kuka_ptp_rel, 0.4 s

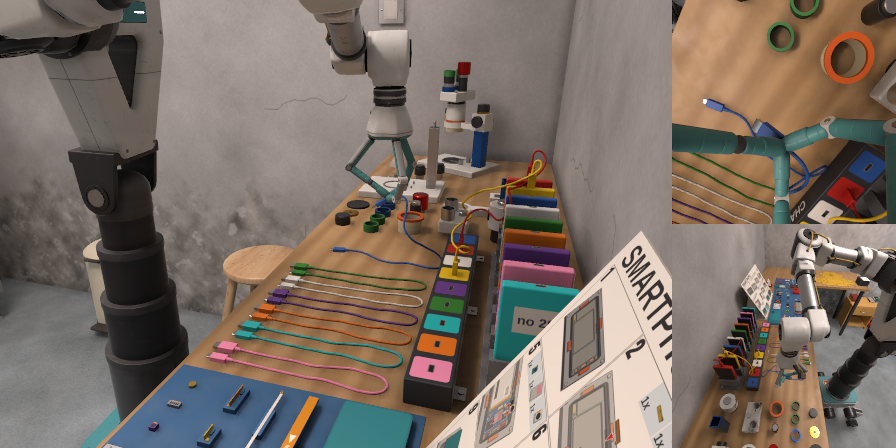R joints 103 1 -112 101 96 -67 98, 480 158 82, 2 0 -100, 100 -2 2, 0, tips 0 -5 163, 6 1 167, -7 2 167. Torso joints 376. Base. Camera 611 -766 409, -23 90 -36, 97 25 -1

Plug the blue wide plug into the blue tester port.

PTP_REL {A1 2.45, A2 -1.55, A3 -6.27, A4 3.96, A5 -18.09, A6 1.30, A7 13.82}
